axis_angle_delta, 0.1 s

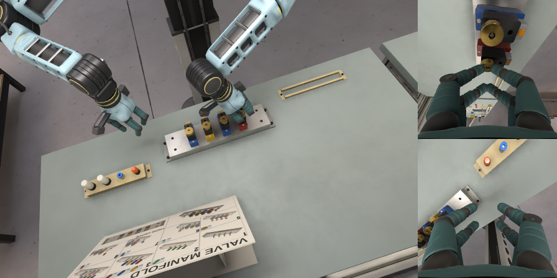R 412 -300 170, 0 0 -100, -61 -79 0, 33, tips 18 -24 131, 19 25 131, -19 25 131, -19 -24 131. L 456 26 126, -3 43 -90, -100 -7 0, 8, tips 19 12 129, 19 -12 129, -19 -5 126, -19 5 126. Base. Camera 834 -110 763, -45 1 -89, 29 95 -14

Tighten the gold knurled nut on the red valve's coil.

right position: 0.0 0.0 0.0; index: 0.0 -0.1 0.0; middle: 0.0 0.0 0.0; ring: 0.0 0.0 0.0
left position: 0.0 0.1 -0.4; rotation: 0.24 0.17 0.96 0.4; gripper: 1.4; thumb: 0.0 0.8 0.1; index: 0.0 -0.6 0.0; middle: 0.0 -1.3 0.4; ring: 0.0 1.4 0.3
base: 0.0 0.0 0.0
